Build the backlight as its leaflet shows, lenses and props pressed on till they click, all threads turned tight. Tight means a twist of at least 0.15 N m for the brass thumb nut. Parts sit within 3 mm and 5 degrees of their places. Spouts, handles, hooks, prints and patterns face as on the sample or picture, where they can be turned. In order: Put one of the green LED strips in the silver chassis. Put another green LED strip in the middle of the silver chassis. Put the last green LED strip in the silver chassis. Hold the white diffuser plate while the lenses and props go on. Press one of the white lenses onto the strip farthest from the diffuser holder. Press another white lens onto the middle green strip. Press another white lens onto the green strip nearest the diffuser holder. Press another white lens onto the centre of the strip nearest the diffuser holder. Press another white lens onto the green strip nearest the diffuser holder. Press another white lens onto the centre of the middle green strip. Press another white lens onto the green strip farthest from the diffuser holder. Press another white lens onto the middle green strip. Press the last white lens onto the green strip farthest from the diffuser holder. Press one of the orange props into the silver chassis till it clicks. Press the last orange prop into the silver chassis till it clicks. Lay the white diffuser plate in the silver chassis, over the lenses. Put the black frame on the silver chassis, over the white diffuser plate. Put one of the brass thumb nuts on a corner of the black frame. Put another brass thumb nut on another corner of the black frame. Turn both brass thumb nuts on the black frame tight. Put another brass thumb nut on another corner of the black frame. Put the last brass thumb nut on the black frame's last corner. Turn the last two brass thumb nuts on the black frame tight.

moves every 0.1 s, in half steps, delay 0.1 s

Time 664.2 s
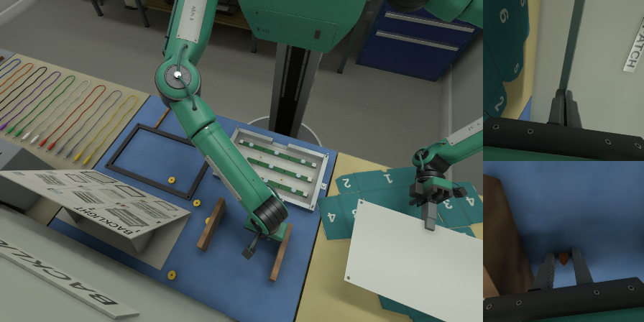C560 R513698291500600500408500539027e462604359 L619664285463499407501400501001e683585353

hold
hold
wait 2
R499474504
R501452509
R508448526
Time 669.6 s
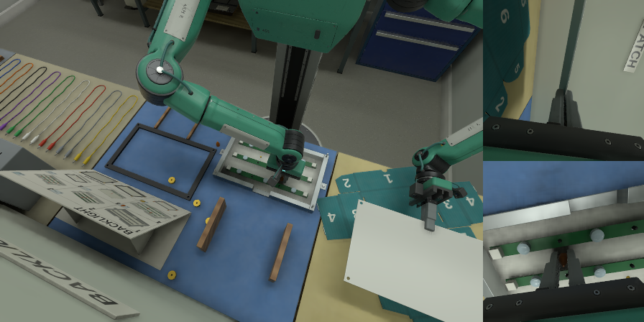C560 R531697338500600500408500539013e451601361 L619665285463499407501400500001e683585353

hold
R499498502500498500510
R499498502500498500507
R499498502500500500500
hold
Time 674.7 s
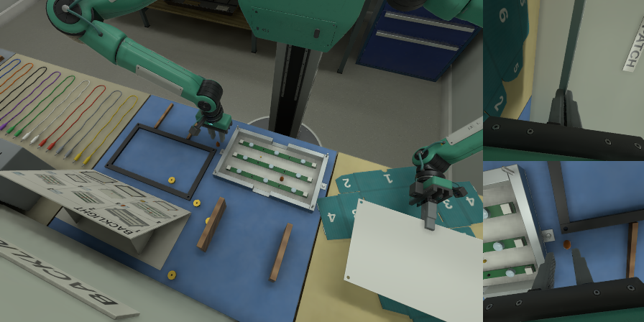C560 R474688377501600500408501539027e397587401 L619664286463499407501400501001e683585353

hold
hold
hold
R499514504499500502500
R497530503
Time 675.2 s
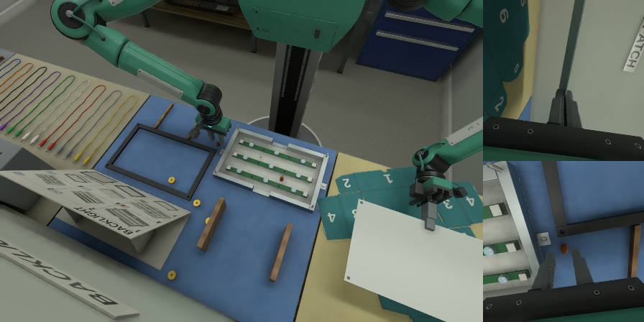C560 R473691377501600500408501539027e397590403 L619664285463499407501400501001e683585353

R499534504497500501500
R499530502
R499518502
hold
hold
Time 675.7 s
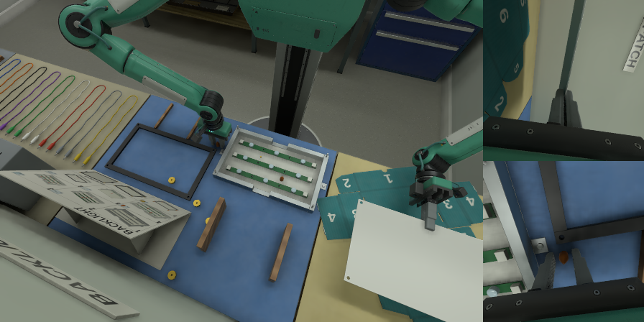C560 R473698377500600499408500539027e398595402 L619664285463499407501400501001e683585353

R499498502500500500473
hold
hold
hold
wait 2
R499478504
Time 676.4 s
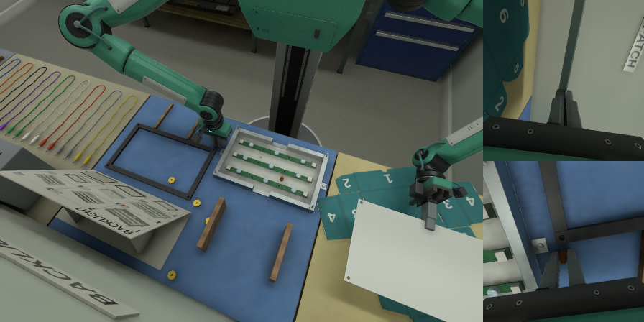C560 R473698377500600499408500539013e398595402 L619664285463499407501400501001e683585353

R499456502
R504446499
R516450497
R544466487
R571484475
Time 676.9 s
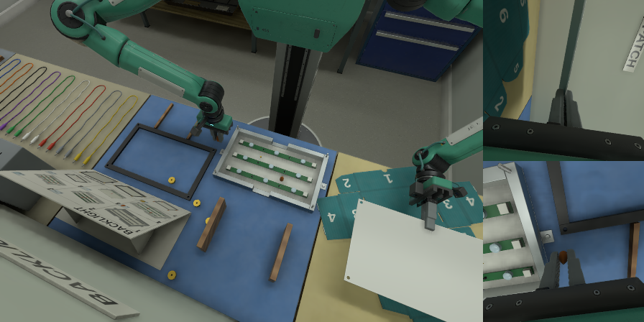C560 R476687376500600499408500539013e397590402 L619664286463499407501400501001e683585353

R597498467e571528412
R612504459e586530404
R619506459
R611508463
R587510472
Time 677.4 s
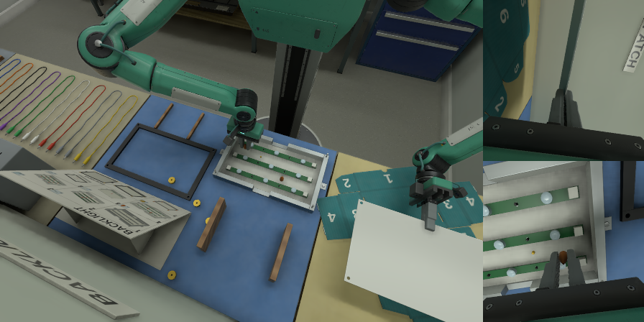C560 R503688366499600500408500539013e416596381 L619664285463499407501400500001e683585353

R559514481499500497500
R530510491
hold
hold
hold
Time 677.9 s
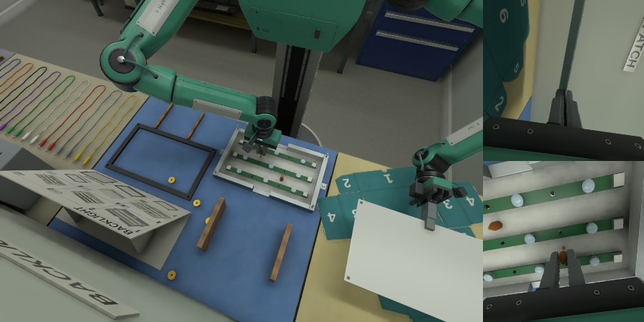C560 R514690362500600500408501539013e428602373 L619664285463499407501400501001e683585353

R497514503
R497528503
R497528503
R499522502
R499516502
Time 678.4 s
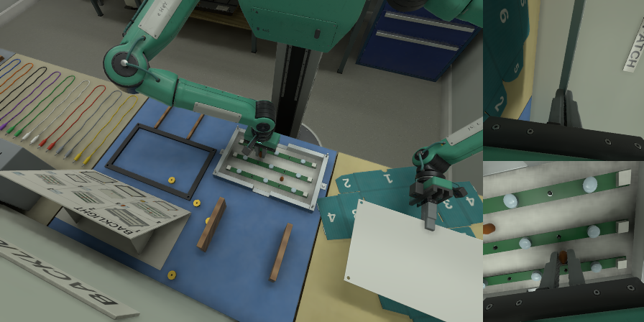C560 R514695362500600500408501539013e428604374 L619664285463499407501400501001e683585353

R499512502500500500500
R497512501
R497514501
R497518501
R497522503
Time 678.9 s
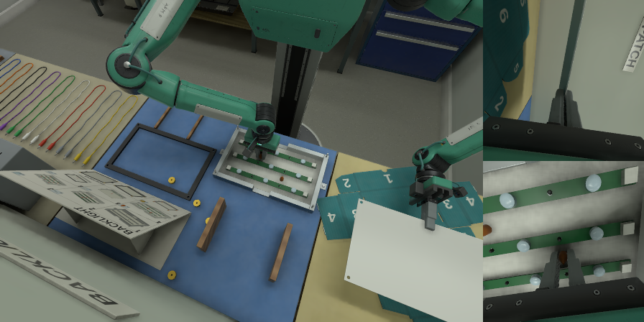C560 R514697362500600500408501539013e429606374 L619664286463499407501400501001e683585352

hold
hold
R497506503
R497496503
R497494503
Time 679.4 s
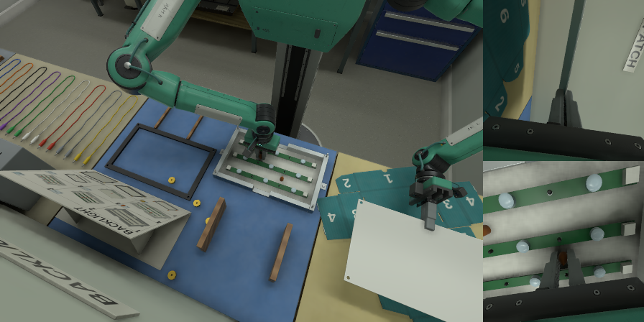C560 R514698362500600500408501539013e429606374 L619664285463499407501400501001e683585352

hold
hold
hold
R499498502
hold
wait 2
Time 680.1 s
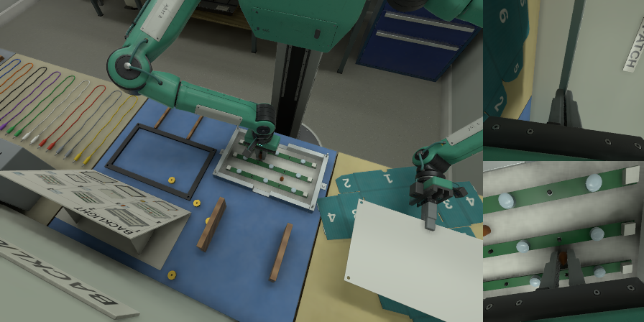C560 R514698362500600500408500539013e429606374 L619664285463499407501400501001e683585353

R499498504500500500510 L481498519
R499498504500500500507 L462498540
L443500559
L431500570
L422500576
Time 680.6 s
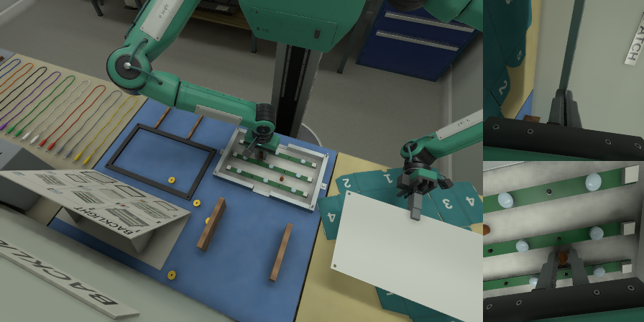C560 R514697362500600500408500539020e429606374 L610665294463499407501400501001e682587351

R499496502 L422500577e470542469
R497474501 L421500579e463550467
R496452501500500500510 L421500579e458556467
R491442503500504500500 L421502579e462566481
R480448508500512500500 L421502579e463574492
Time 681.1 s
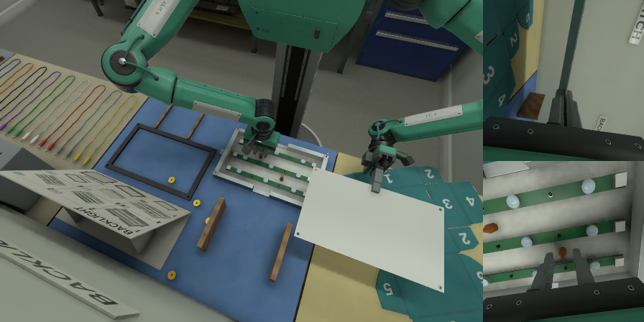C560 R513691362500600500408500539030e428603374 L590666314463499407500400500001e673599344

R450466517500528500500 L421502579497502501500e456578494
R418486526500544500500 L421500579e454580500
R390500533500556500500 L419500579e451584509
R378506538500564500500 L421500579e447586514
R373508540500568500500 L421500579e449588527
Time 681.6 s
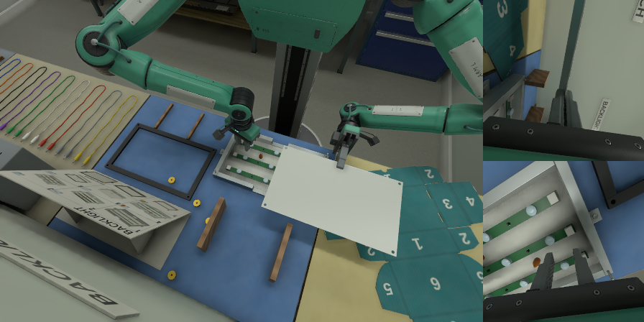C560 R494686367500600500427501569030e412598385 L570667334463499407500400501001e661621344

R373510540500568500500 L421502579e453590546
R374508538500568500500 L424502578e452588558
R374508538502570501500 L424502578e453584567
R374508538502570501500 L424500578e453580577
R374508537500568500500 L424502578e447576579
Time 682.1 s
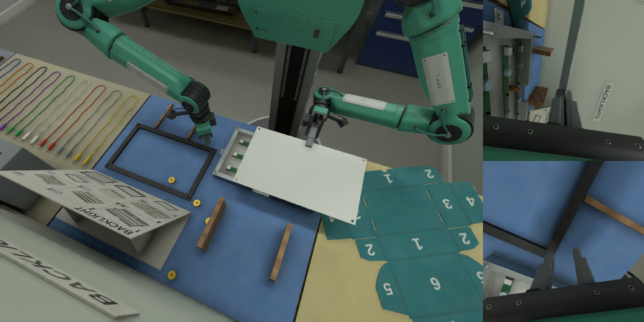C560 R461688377501600500482500598030e391595419 L549668354463499407500400501001e647644357

R377506535499566502500 L425506574
R384508533499562502500 L431514568e441554565
R409516527500548500500 L451530547e465538560
R441520519500532500500 L472548527500502500500
R472512508501516503500 L491556510
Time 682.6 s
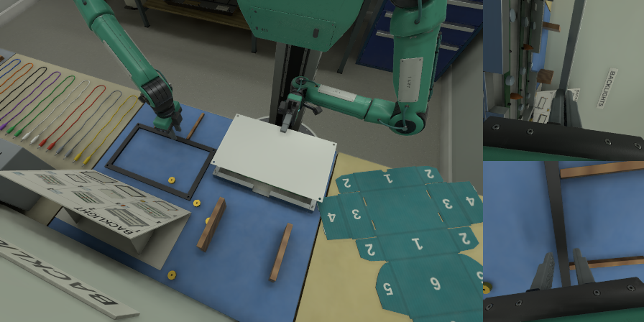C560 R432692386501600499534500594030e384588448 L532673371463499407500400501001e633661376

R493502502501506503500 L500550500
L503530499
hold
L502498501
hold
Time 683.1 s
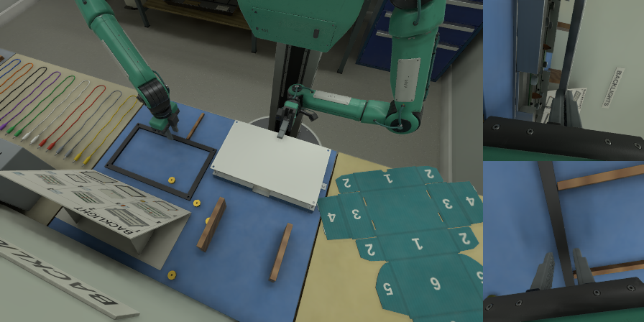C560 R430693386500600500539500592030e384588450 L531682371462500407500400500001e631662379

R502498501
L502498501
R504498499
R505498497 L504500501
hold
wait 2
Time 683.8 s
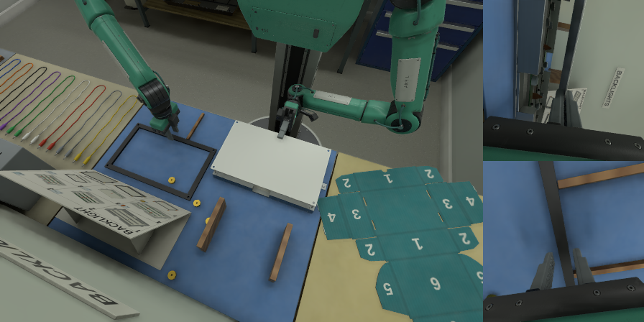C560 R430693386500600500539500592030e384589450 L532682371462500407500400500001e632662379

L503500499
L503504497
L503508497
L503508499498500499500
L501508498
L501510498
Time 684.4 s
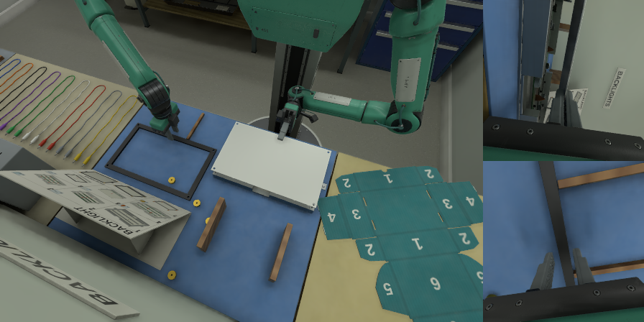C560 R430693386500600500539500592030e384588450 L532684370462500407500400500001e632662379

L502510501
L504510501
L504510501
L502510501
L502510501
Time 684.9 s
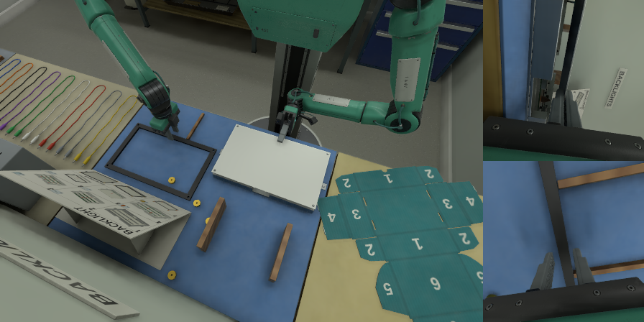C560 R430693386500600500539500592030e384588450 L532687370462500407499400501001e631662379

L502510501
L502510501
L502510501
L502510501
L502508501
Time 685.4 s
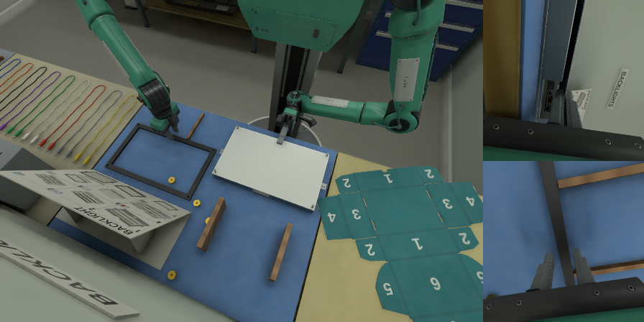C560 R430693386500600500539500592030e384588450 L532690370462500407499400501001e631663380

L502504501
hold
hold
L502500501500500500511
hold
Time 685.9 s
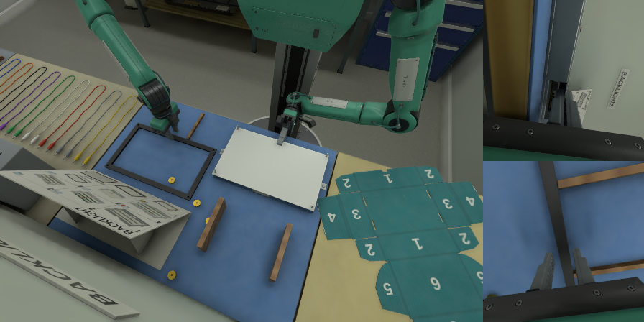C560 R430693386500600500539500592030e384588450 L532691370462500407500400501001e630663380

hold
hold
L504498506e495500496
L510498520
L515498532
L517500539
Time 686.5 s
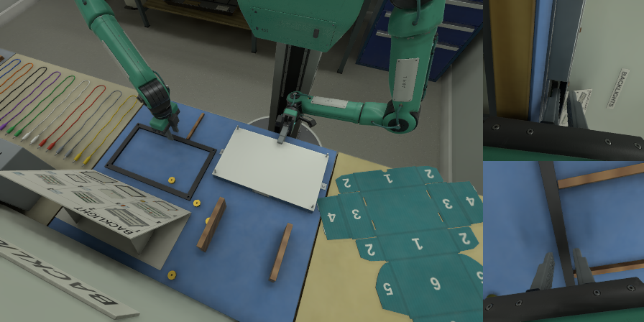C560 R430693386500600500539500592030e384588450 L533691371462500407500400501012e630663380

L515494537
L513480530
L511462523
L510438516
L508434509e525494521
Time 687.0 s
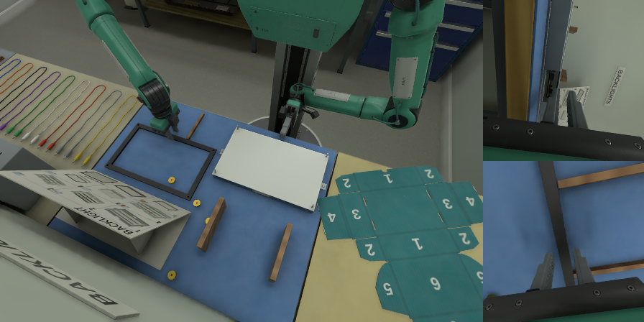C560 R430693386500600500539500592030e384588450 L536688380462500408499400500012e633663385

L505460504e520496523
hold
L502498501
hold
R502502501
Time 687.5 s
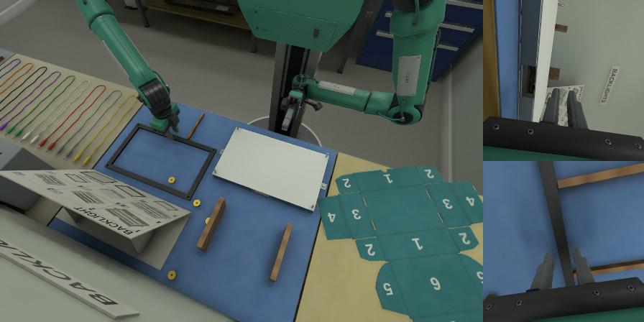C560 R430693386500600500539500592030e384588450 L536679381462500407499400500012e636662388

R501514503
R501524503
R501526503497500501500
R502520501
hold
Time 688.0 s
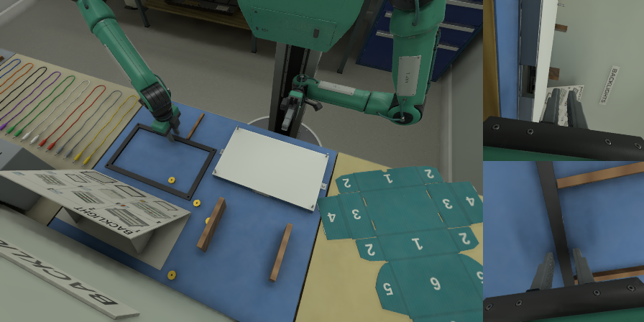C560 R430697386500600499539500592030e384590448 L536679381462500407499400501012e636662388

R502502501500500500500
hold
R500498500500500500470
hold
hold
